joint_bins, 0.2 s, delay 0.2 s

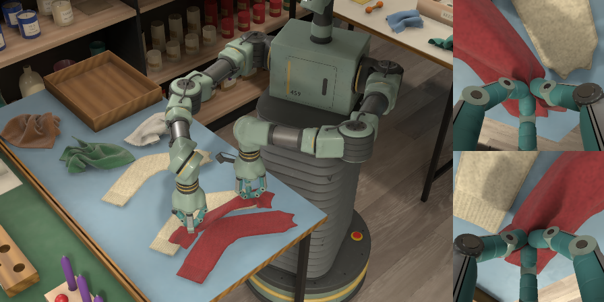R joints 95 14 -97 50 -117 107 92, 649 -136 86, 0 0 -100, 0 100 0, 2, tips 0 -10 143, 7 4 143, -8 5 143. L joints 97 7 -95 92 -116 104 -92, 466 -41 86, 0 1 -100, -81 -59 0, 0, tips 0 10 143, 5 -5 142, -5 -5 142. Torso joints 279. Base. Camera 1600 472 1315, -68 -35 -65, -44 90 -2

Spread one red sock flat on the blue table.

124 121 128 117 128 125 126 39 128 128 128 128 128 128 128 128 128 125 132 126 129 126 125 127 42 128 128 128 128 128 128 128 128 128 128 128 128 128
